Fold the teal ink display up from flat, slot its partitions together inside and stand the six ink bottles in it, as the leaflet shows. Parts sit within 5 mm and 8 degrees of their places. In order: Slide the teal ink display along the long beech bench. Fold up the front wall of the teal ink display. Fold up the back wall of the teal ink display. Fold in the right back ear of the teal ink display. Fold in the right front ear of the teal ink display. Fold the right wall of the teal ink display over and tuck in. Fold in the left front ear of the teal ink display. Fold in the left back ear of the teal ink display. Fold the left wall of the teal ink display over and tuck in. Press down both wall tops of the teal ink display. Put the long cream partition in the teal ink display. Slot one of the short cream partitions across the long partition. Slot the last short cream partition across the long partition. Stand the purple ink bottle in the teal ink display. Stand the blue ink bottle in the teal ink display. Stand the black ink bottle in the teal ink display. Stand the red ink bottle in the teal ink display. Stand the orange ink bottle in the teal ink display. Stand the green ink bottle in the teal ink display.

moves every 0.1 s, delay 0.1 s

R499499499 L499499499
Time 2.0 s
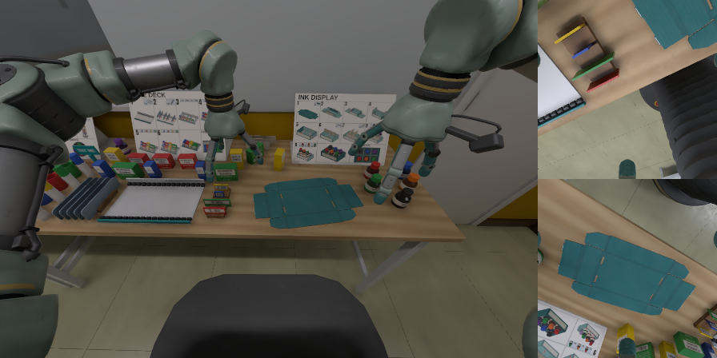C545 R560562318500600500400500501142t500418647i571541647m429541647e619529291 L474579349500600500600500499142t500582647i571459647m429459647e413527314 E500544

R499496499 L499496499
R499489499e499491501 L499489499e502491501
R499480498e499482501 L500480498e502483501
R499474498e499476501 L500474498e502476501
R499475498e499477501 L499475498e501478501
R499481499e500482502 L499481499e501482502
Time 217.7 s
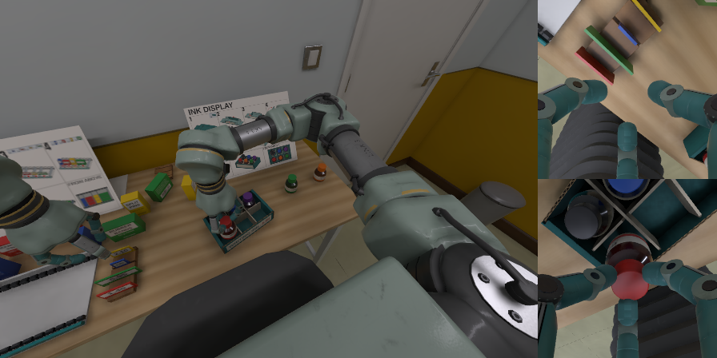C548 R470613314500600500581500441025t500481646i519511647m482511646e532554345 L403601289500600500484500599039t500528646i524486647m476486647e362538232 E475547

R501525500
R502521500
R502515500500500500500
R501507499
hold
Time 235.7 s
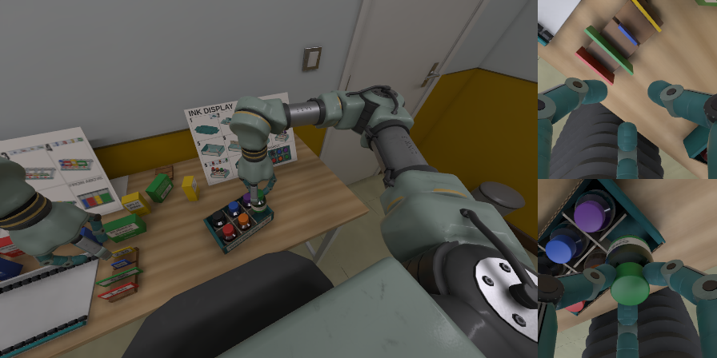C548 R492608332500600500581500442025t500481646i519512646m482511646e561550346 L403602289500600500484500599039t500528646i524486647m476486647e362539232 E475547

R502508499
hold
hold
hold
hold
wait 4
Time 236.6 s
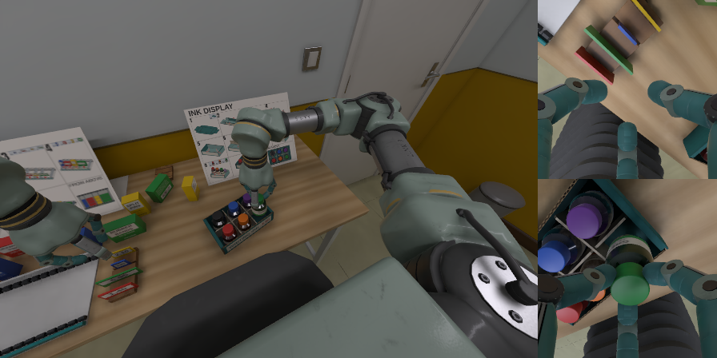C548 R492612332500600500581500442025t500481646i519512646m482511646e561553346 L403602289500600500484500599039t500528646i524486647m476486647e362539232 E475547

R500501499
R500506498
R500514498
R500520498
R501524499
R501524499
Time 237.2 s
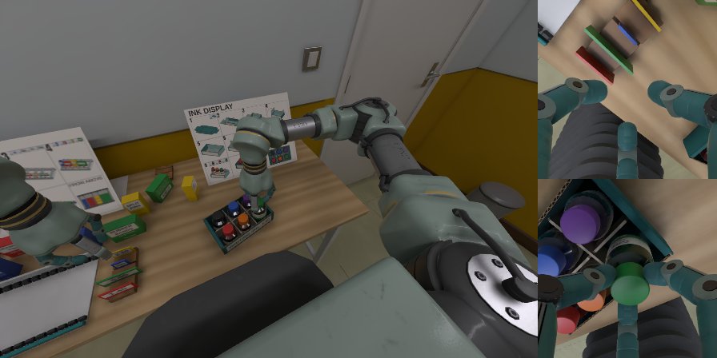C548 R492618332500600500581500442025t500481646i519512646m482511646e561556346 L403602289500600500484500599039t500528646i524486647m476486647e362539232 E475547

R501520499t500515493i479486488m520490489
R501514499
R501508499
hold
hold
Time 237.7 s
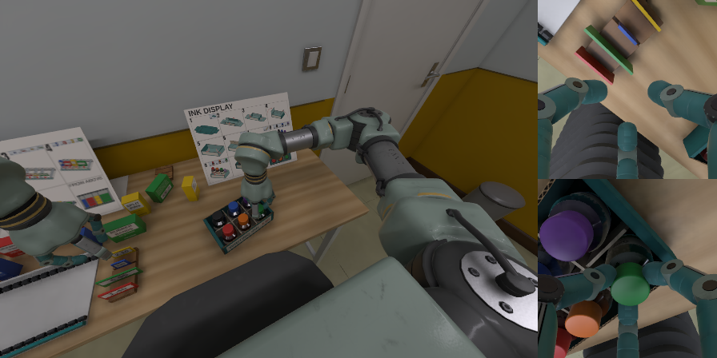C548 R492626332500600500581500442025t500481646i520511646m483511646e561562345 L403602289500600500484500599039t500528646i524486647m476486647e362539232 E475547

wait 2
Rt500508497i489493495m510494495
R501499500t500499500i499500500m501500500
Rt500498500i501501500m499501500
R501499500t500497500i502501500m498501500
Rt500497500i503501500m497502500
R501495499t500494500i505502500m495503500
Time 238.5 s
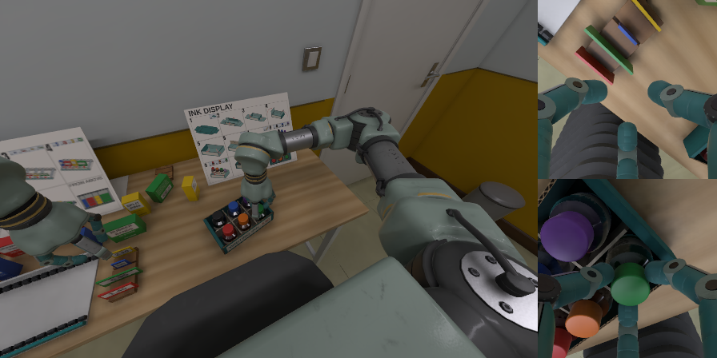C548 R492626332500600500581500442031t500478647i522513647m480512646e561562346 L403602289500600500484500599039t500528646i524486647m476486647e362539232 E475547

R501478499i503502500m495502500
R502458499t500496500i501501500m497501500
R506446501500501500500m499500500
R514445503500504500500
R533458510500509500500
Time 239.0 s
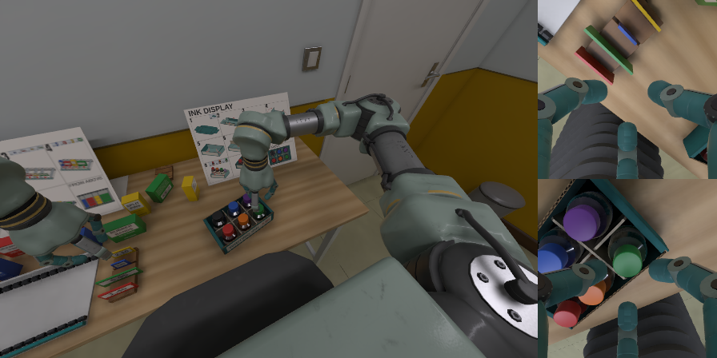C548 R493611333500600500581500441040t500472647i525514647m476514647e562554346 L403602289500600500484500599039t500528646i524486647m476486647e362539232 E475547

R552473517500514500500
R567487522500517500500
R568495521500517500500
R547498514500512500500
R522499506
